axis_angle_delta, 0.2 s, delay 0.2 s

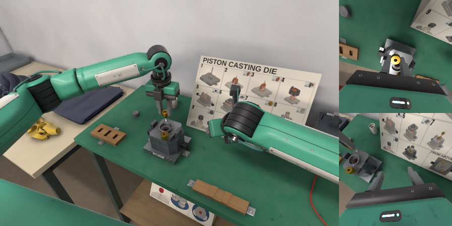R 605 -150 152, 62 30 -73, 43 -90 0, 70. L 665 66 142, -1 0 -100, -4 -100 0, 25. Base. Camera 89 -202 622, 73 32 -61, 34 -94 -9

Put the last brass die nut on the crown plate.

right position: 0.0 0.0 0.0
left position: 0.0 0.0 -0.6; gripper: 0.0
base: 0.0 0.0 0.0
